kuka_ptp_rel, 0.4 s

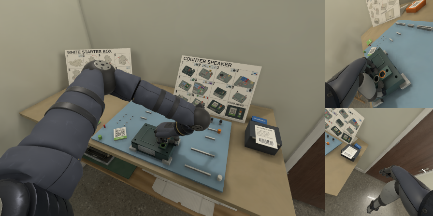R joints -11 130 22 114 104 -51 43, 500 -304 312, 0 0 -100, 100 0 0, 96, tips 15 -12 123, 21 106 124, 4 106 125, -13 107 122, -28 104 102. L joints 100 34 -120 103 81 -105 162, 488 268 59, -1 8 -100, 9 -99 -8, 15, tips 19 -26 107, 17 -66 109, 6 -45 63, -10 -43 56, -22 -42 51. Torso joints 633. Base. Head 33 37. Camera 123 48 559, 67 43 -60, 54 -84 0

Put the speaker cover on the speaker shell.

R: PTP_REL {A1 0.05, A2 -0.03, A3 -0.02, A4 0.03, A5 -0.01, A6 -0.02, A7 0.00}
L: PTP_REL {A1 0.12, A2 1.81, A3 0.36, A4 1.71, A5 -1.17, A6 1.93, A7 -1.19}
L: GRIP(0.1)
